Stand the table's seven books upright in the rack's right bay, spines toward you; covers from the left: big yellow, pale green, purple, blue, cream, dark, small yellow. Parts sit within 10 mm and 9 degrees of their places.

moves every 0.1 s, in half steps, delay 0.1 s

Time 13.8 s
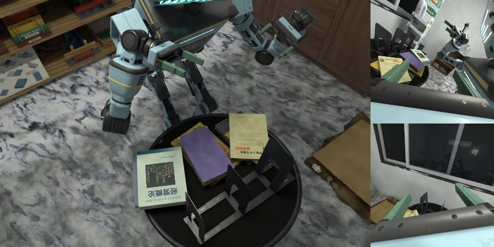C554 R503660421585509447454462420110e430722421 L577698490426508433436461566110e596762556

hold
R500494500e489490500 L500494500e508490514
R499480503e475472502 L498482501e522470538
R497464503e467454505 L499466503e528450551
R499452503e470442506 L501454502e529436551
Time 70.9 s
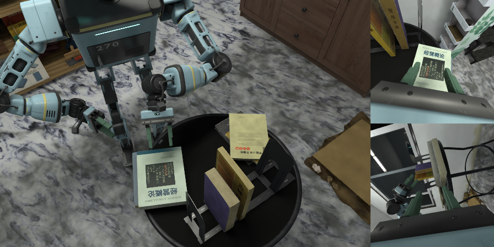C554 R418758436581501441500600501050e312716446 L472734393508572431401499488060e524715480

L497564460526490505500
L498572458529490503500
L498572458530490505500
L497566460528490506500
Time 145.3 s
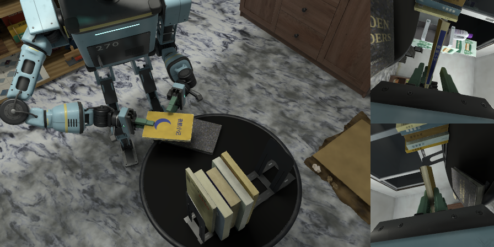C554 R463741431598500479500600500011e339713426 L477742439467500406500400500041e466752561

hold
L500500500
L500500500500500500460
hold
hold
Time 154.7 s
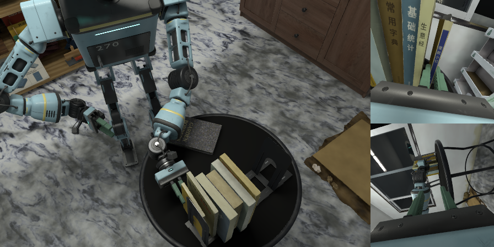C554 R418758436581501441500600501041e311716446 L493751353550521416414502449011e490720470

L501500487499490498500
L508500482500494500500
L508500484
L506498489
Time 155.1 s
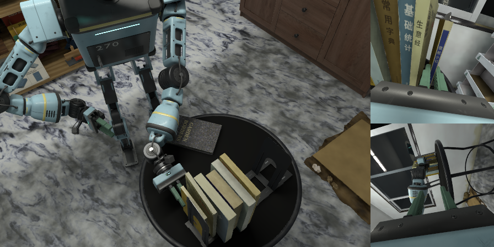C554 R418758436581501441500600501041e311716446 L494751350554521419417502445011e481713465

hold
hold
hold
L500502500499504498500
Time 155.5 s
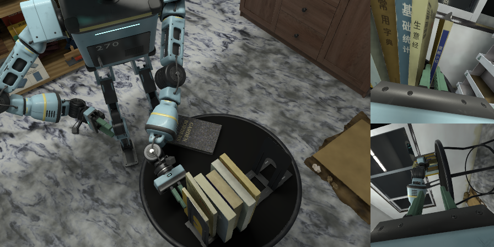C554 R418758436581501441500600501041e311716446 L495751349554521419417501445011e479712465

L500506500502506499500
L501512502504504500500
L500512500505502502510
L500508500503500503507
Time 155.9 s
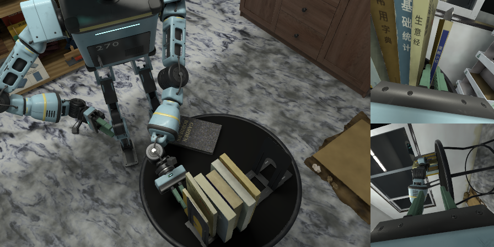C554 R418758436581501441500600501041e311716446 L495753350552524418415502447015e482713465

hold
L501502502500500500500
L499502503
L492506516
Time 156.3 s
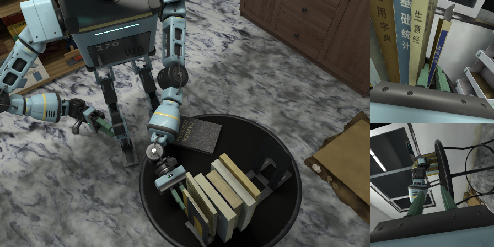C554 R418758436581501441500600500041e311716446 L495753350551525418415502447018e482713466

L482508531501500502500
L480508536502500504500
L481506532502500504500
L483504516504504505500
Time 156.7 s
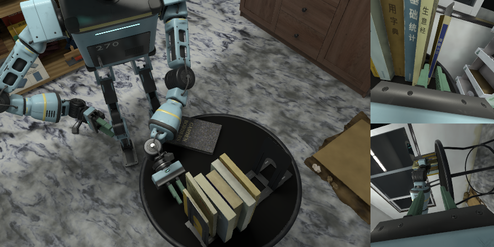C554 R418758436581501441500600500041e311716446 L491755357551526418415500447018e489722472

L486502497509508505500
L489500489510510504500
L490500487509508505500
L501498480
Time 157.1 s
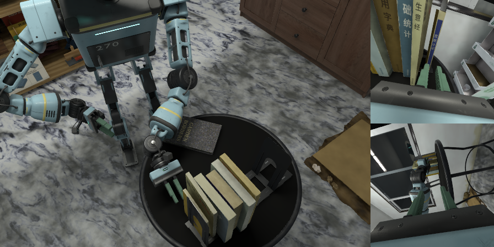C554 R418758436581501441500600500041e311716446 L488755355545533417412500453018e491722471

L511498474501502502500
L518500471
L518500471
L510500483
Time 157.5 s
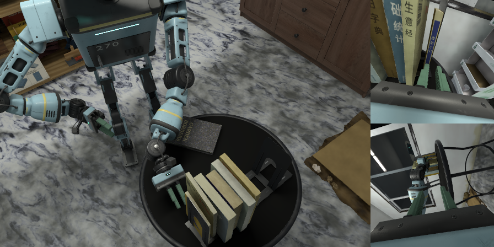C554 R418758436581501441500600500041e311716446 L491755349544534417412500453018e486715467

hold
hold
L487500521
L473500544
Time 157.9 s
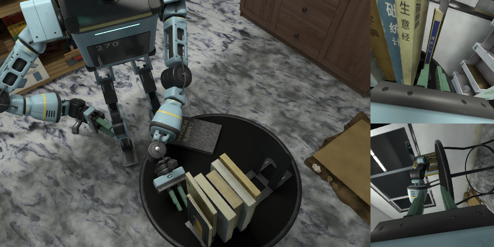C554 R418758436581501441500600501041e311716446 L490755350544534417412500453018e487716468

L465500566
L460494577502500499500
L468484585
L482470592503502501540
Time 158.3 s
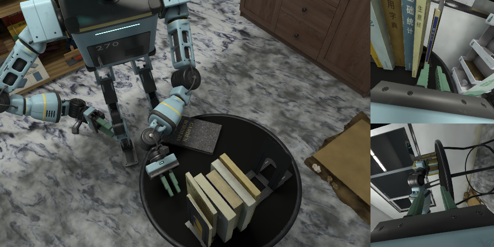C554 R418758436581501441500600500041e311716446 L482753366544535417411500454018e497729479

L497468598506502504540
L511474601510504504536e566528555
L522484606513504505500e572522559
L532492604515506505500
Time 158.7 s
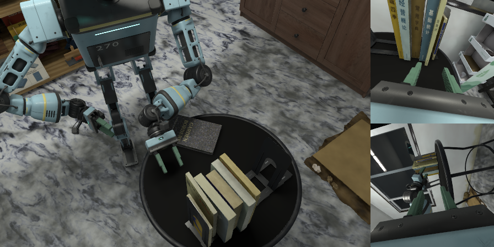C554 R418758436581501441500600501041e311716446 L484747391539543419410500457061e511736492

L536496604518506506500
L538498603518506508500
L538498603518506508500
L539496605518506508500
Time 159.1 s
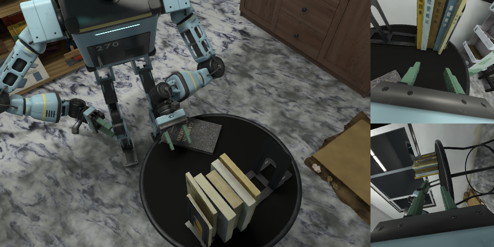C554 R418758436581501441500600500041e311716446 L491746412533554422408500461061e525737507

L537496601518506506500
L537496600518506506500
L531498585516504507500
L523500562510504504500
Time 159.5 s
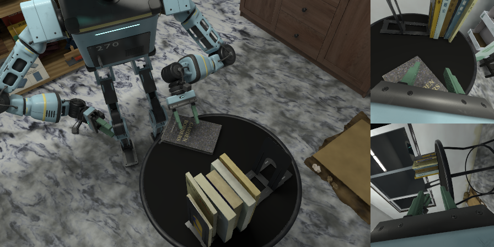C554 R418758436581501441500600500041e311716446 L499745433526564428406500466061e538734522

L515500537507502501500
L507500517
L502500506
L501500502501500502500
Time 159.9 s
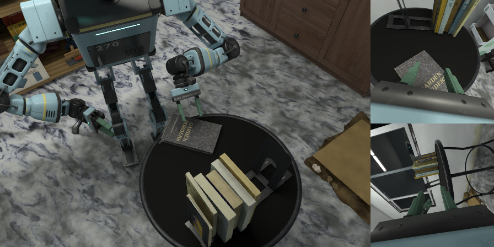C554 R418758436581501441500600500041e311716446 L500745438525567430406500467061e541732526

hold
hold
L500502500
L502512499505498502500
L501524497512494504500
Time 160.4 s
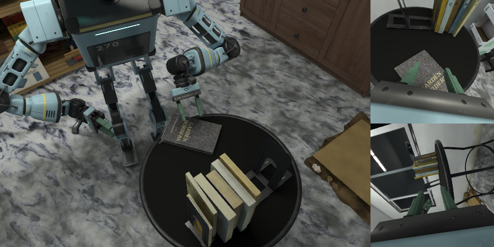C554 R418758436581501441500600500041e311716446 L501746438524568431406499466061e541732526

L500536496518492508500
R503502501500500500509 L502546495523490510500
R518506512 L503550497526488511500
R536510524500498500500 L503550497527488513500
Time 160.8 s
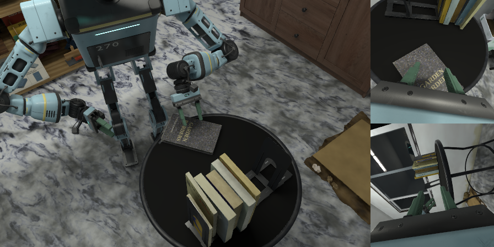C554 R418758436581501441500600500050e313718446 L501754437524579443408499460061e537734522

R555516538500496500500 L502548495524490512500
R572522548500494500500e562556498 L500544496522490511500
R580526553500494500500e572560503 L501540497516492507500
R581526555500494500500e574558511 L502536499510496504500
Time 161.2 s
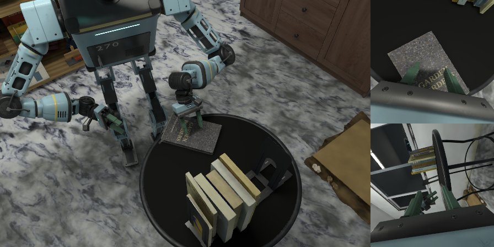C554 R432762445583500444500600500050e325729447 L501764436521589460412499453061e534736518

R579526556500494500500e573554515 L500534500
R582526557501494502500e575552519 L497530503
R579524554501494502500e574546522 L489518515
R573522550501494502500e568538524 L477516529
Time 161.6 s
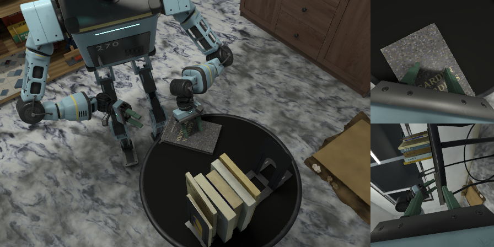C554 R449768458585500448500600500050e342741451 L501769437521590462412500452061e533737519

R557518539500494500500e554528521 L471516536
R538512525e536516513 L473516535
R521508515 L480516525
R509504507 L489516515
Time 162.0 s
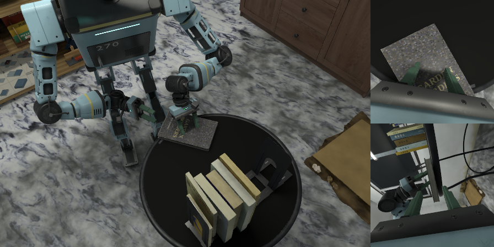C554 R460771466587500450500600500050e351745455 L496769442521590461412500452061e532738522

hold
hold
hold
R516500491 L495494509
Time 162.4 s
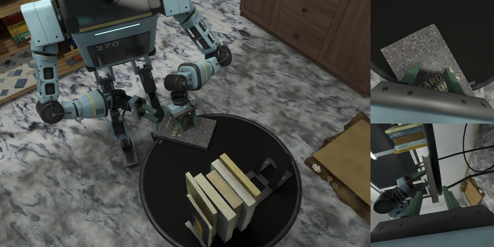C554 R461771466587500451500600500050e351745455 L496769443521590462412500452061e532738522

R532500483 L496472510503500503490
R540498477 L503444507495498509500e506494500
R541498474 L506436510489498515500e515492515
R541500474 L507452517485496521500e523490540
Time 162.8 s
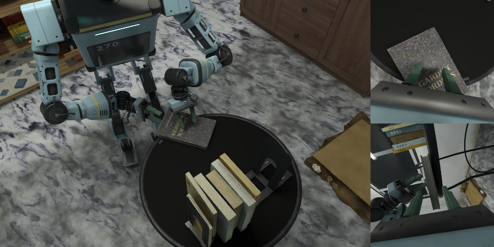C554 R469771462587500451500600500050e357746454 L496759445515590459413493451051e534737523

R538500478 L508470520482496525500e526490563
R535500479 L509476522481496527500
R530500483501500502460 L508476520479496528500
R518500491500500500460 L512476513479494528500
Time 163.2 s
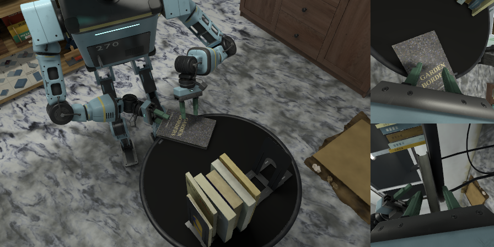C554 R477771458587500451500600500043e363745453 L498753450500584446419468451051e539734538

R506502498500500500460 L517476504479496528500
R500502500500500500472 L522476500478496526500
L523476499480496525500
R498500501501500502500 L524476505481496527500e512468566
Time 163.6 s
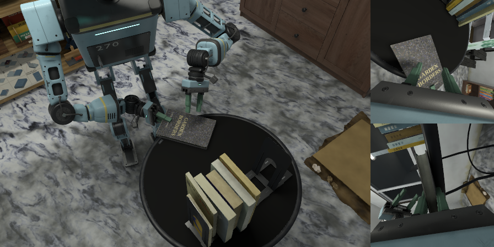C554 R478771457587500451500600500020e364745453 L503748450486573433429445455051e544728553

L522478511482496525500e508468568
L515480511484496519500
L512486508488496513500
L506494504494498507500
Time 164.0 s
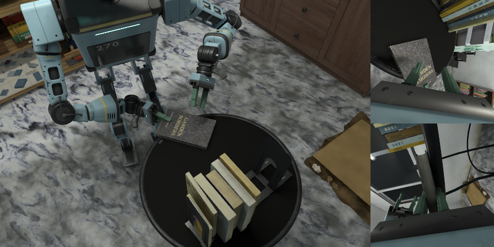C554 R478771457587500451500600500020e364745453 L507743452478562425440430460051e545721565

hold
L500500500
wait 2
R496478495501498502500 L491500499496500506500
R490458487501496502500e482482473 L480500498491498515500
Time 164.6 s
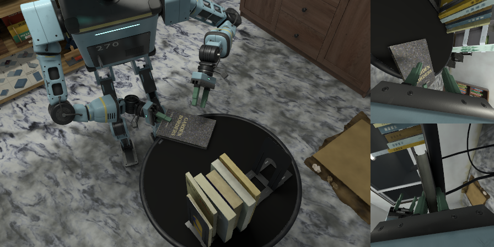C554 R477770457587502451499600501020e362745452 L506743452476560424442428462051e545721566

R473454461498490496500e461464451 L469500498485496521500
R455460438498484494500e438448439 L461500501480496525500
R446450427498482494500e427436437 L457500500478496526500
R449434434498484494500e428430445 L459498500479494528500
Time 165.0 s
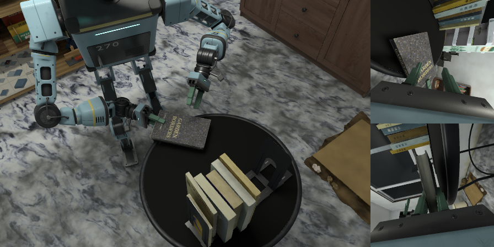C554 R469761446592502462498600501020e350734439 L498743452469544416457414471051e536728572

R457420444498488496500e436432455 L460498502479494528500
R467412455498490496500e446436464 L460498502479496528500
R476422469498492496500e460448476 L460498502479496528500
R485444478498496496500e472464485 L460498502479494528500
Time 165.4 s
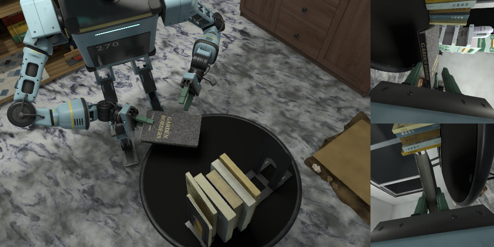C554 R461744436595503470498600501020e338719430 L490743452466523409478404484051e526733577

R493470488498498494500e487484495 L461500501481494527500
R498488496 L464498502480496525500
L473498502484498519500
L484500502490498513500
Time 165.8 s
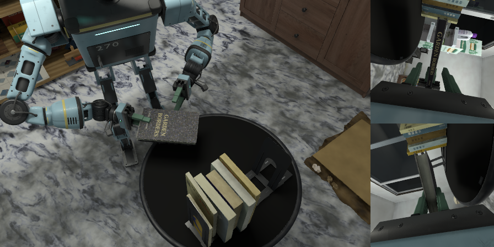C554 R460741434596501471499600500020e336716429 L482743453467502406497400499051e521736578

L489500500495498509500
hold
hold
R500496500
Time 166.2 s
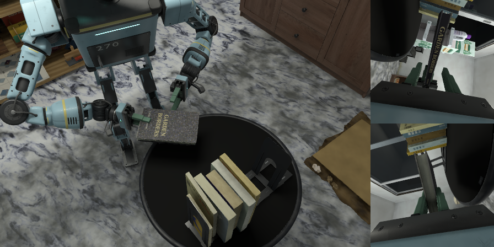C554 R460741434596501471499600500020e336716429 L481743453468500405500400500051e521736578

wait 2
L496498484499500503500
L493496466
L489498457499502503500
L488500455501502502500
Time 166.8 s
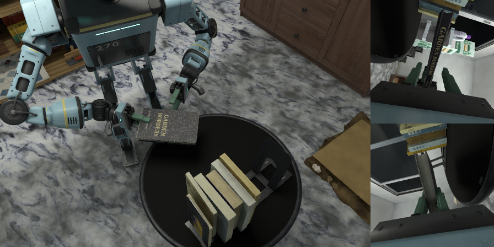C554 R460741434596501471499600500020e336716429 L480742448468499405502400501051e519741572

L488498460
L487498469
L492500482
hold
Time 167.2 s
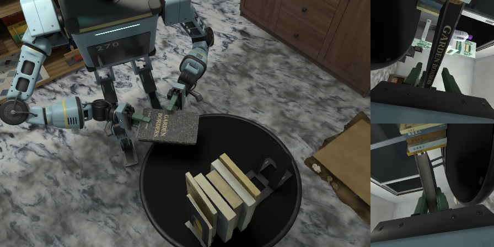C554 R460741434596501471499600500020e336716429 L477742440467499406502400501051e515746566

hold
L501500502500498500460
L500500500500498500460
L499500498500500500460
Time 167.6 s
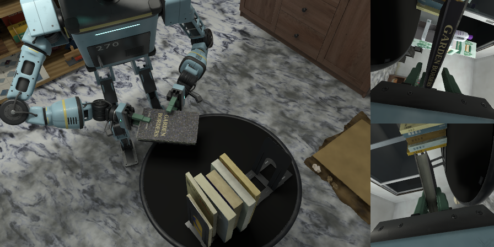C554 R460741434596501471499600500020e336716429 L477742439468499405502400500042e513746566

L500500500500500500465
hold
hold
hold
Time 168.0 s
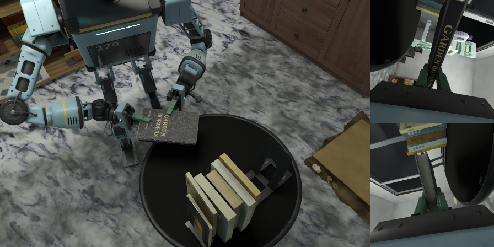C554 R460741434596502471498600500020e336716429 L477742439468499405502400500020e513746566

L499500498
hold
hold
hold
R501498502499500498530
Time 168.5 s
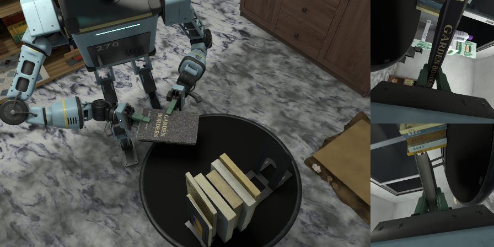C554 R460741434596502471498600500020e336716429 L477742439468499405502400500020e513746566

hold
hold
hold
hold
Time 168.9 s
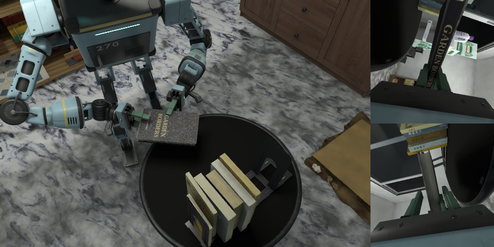C554 R460740434596501471499600500050e336716429 L477743439468500405502400499020e513746566

hold
R486502503
R465502510
R439502519 L498494496496502495500
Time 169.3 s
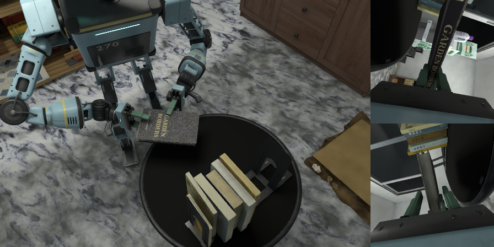C554 R458741434596501471499600500050e333716431 L477743439468500405502400499020e513747566

R414504527499502498500e424482531 L495490487497504488500
R403516522499508498500 L493484477500506478500
R404536507500520500500 L489478468499506470500
R406554498500530500500 L489476463497508467500e498514449
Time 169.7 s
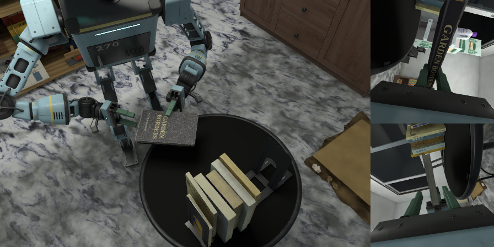C554 R439743438594500466500600500050e316714440 L476741435465505407490401498020e513749559

R410560492500534500500 L489476463497508467500e504510442
R425554490498530501500 L489474463499508466500e509506438
R447540492498522501500 L488478461498508464500e512502435
R468524496499512498500 L492482460498504464500
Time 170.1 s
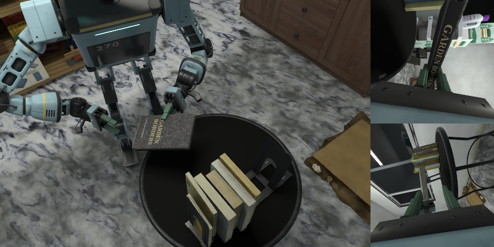C554 R421755436584501445499600500050e311716447 L473736427461517409464407499020e515750545

R482514499500506500500 L493488462499498466500
R490508497500504500500 L495492461499492466500
L495500461500488468500
R500500500 L498504464499484470500
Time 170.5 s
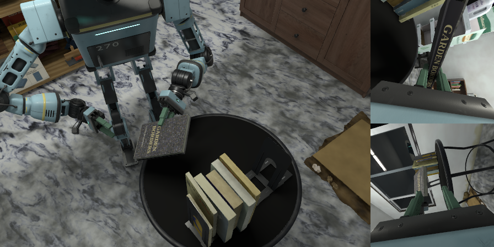C554 R418758436581500441500600500050e310717448 L472734418470528409440420495020e510752532

L497508467499482470500
L497508467499482470500
L499506466498480468500
L499506466498480468500
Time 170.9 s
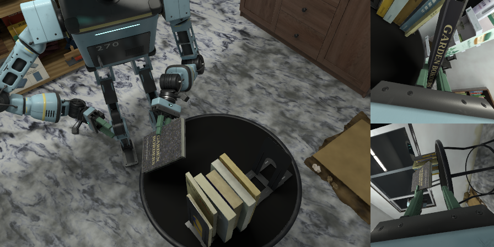C554 R418758436581500441500600500050e310717448 L471737410490534407424437485020e498754524

L497508467500480470500
L499506466500482470500e449498465
L500506468499482470500
L500506468498480468500
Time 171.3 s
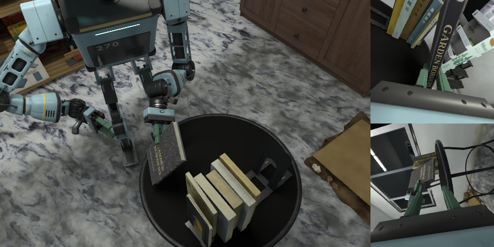C554 R418758436581500441500600500050e310717448 L471739402513536407414457472020e487754517

L498504468500480468500
L498504468500480470500
L498504468500480470500
L498504468500482468500
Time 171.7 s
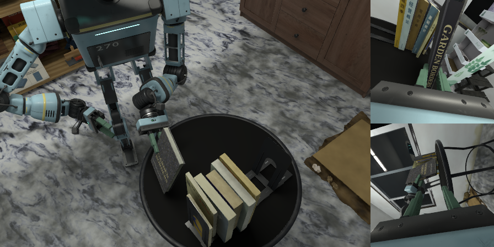C554 R418758436581500441500600500050e310717448 L471741395535531412412479457020e478751508

L499502470499482470500
L496502476498484475500
L497500482499488481500
L498498490499494487500
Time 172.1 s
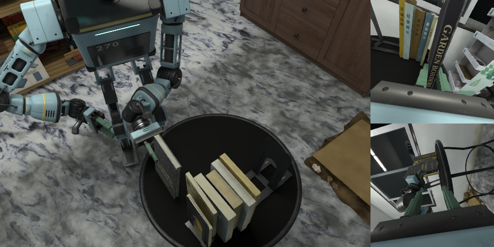C554 R418758436581500441500600500050e310717448 L470742389552523418416497446020e474747501

L500498496499498492500
hold
L500498500
hold
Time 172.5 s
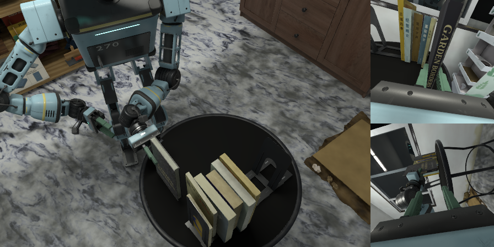C554 R418758436581500441500600500050e310717448 L470743388555521419417501444020e473747500

L500496500498498496500
hold
hold
hold
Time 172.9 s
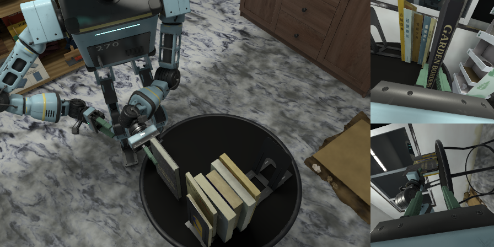C554 R418758436581500441500600500050e310717448 L470742387555521419417502444020e473747499

hold
hold
hold
L501496502
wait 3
L508500488495500498500
L517502473494500496500
L525508466
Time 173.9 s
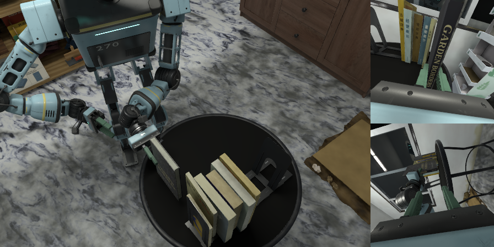C554 R418758436581500441500600500050e310717448 L471743386556520419417502444020e474746498

L525510466
L522508480
L519500494
L519498505
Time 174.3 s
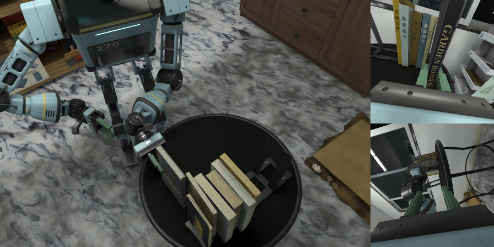C554 R418758436581500441500600500050e310717448 L477745380556519419417502444020e477744495

L517498510
L517498499
L518498486
L518498480
